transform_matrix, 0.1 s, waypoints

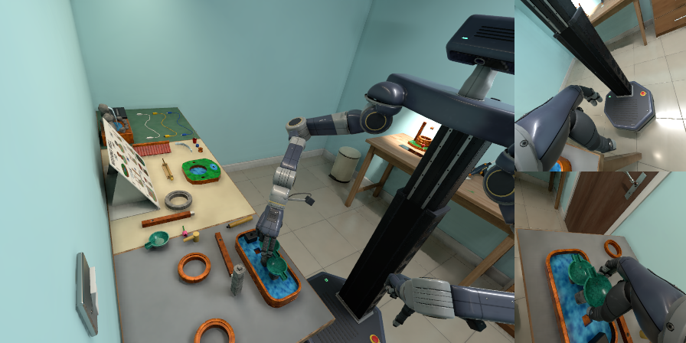R 501 -134 121, -1 1 -100, 75 67 0, 61, tips 14 7 124, 24 83 125, 7 84 126, -10 42 58, -22 41 52. L 294 213 151, -2 0 -100, 85 52 -1, 80, tips 15 1 124, 24 -94 126, 7 -94 126, -10 -40 66, -21 -39 59. Base. Camera 904 294 789, -48 -69 -55, -86 49 14
right matrix: -0.665 0.747 -0.008 0.501 0.747 0.665 0.014 -0.134 0.016 0.003 -1.000 0.121; gripper: 0.061; thumb: 0.014 0.007 0.124; index: 0.024 0.083 0.125; middle: 0.007 0.084 0.126; ring: -0.010 0.042 0.058; little: -0.022 0.041 0.052
left matrix: -0.523 0.852 -0.017 0.294 0.852 0.523 0.002 0.213 0.011 -0.013 -1.000 0.151; gripper: 0.080; thumb: 0.015 0.001 0.124; index: 0.024 -0.094 0.126; middle: 0.007 -0.094 0.126; ring: -0.010 -0.040 0.066; little: -0.021 -0.039 0.059
base: 0.000 0.000 0.000

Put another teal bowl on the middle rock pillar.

right matrix: -0.655 0.756 -0.006 0.501 0.755 0.655 0.017 -0.135 0.017 0.006 -1.000 0.122; gripper: 0.065; thumb: 0.015 0.005 0.124; index: 0.024 0.086 0.125; middle: 0.007 0.086 0.126; ring: -0.010 0.041 0.058; little: -0.021 0.040 0.053
left matrix: -0.531 0.847 -0.016 0.294 0.848 0.531 0.002 0.213 0.010 -0.012 -1.000 0.151; index: 0.024 -0.093 0.126
base: -0.001 0.001 0.000
